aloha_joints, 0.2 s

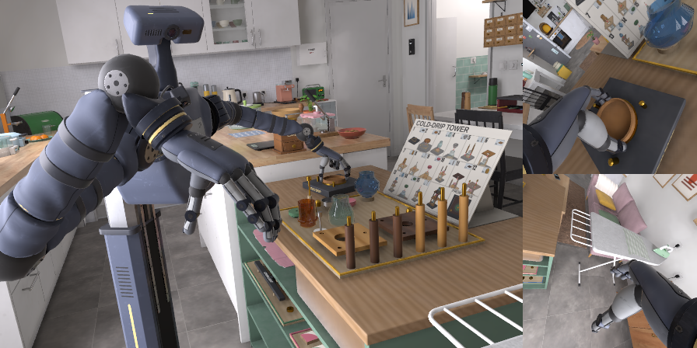R joints -19 69 61 117 81 -97 8, 374 -500 299, 0 0 -100, 100 0 0, 96, tips 15 -12 123, 21 106 124, 4 106 125, -13 107 122, -28 104 102. L joints 110 102 -130 80 101 -33 -19, 396 672 43, 1 0 -100, -99 -16 -1, 84, tips 15 3 124, 24 -96 125, 6 -96 125, -10 -42 56, -22 -42 51. Torso joints 677. Base. Camera 564 -992 496, -27 93 -24, 96 25 -9
[1.925, 1.785, -2.267, 1.403, 1.763, -0.578, -0.325, 0.88, 0.015, 0.003, 0.124, 0.024, -0.096, 0.125, 0.006, -0.096, 0.125, -0.010, -0.042, 0.056, -0.022, -0.042, 0.051, -0.339, 1.212, 1.062, 2.034, 1.416, -1.699, 0.146, 1.00, 0.015, -0.012, 0.123, 0.021, 0.106, 0.124, 0.004, 0.106, 0.125, -0.013, 0.107, 0.122, -0.028, 0.104, 0.102, 0.677, 0.000, 0.000, 0.000]

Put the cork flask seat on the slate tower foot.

[1.925, 1.782, -2.267, 1.401, 1.763, -0.582, -0.323, 0.90, 0.015, 0.005, 0.124, 0.024, -0.097, 0.125, 0.006, -0.097, 0.125, -0.011, -0.043, 0.056, -0.022, -0.042, 0.051, -0.339, 1.214, 1.061, 2.034, 1.417, -1.699, 0.147, 1.00, 0.015, -0.012, 0.123, 0.021, 0.106, 0.124, 0.004, 0.106, 0.125, -0.013, 0.107, 0.122, -0.028, 0.104, 0.102, 0.677, 0.000, 0.000, 0.000]
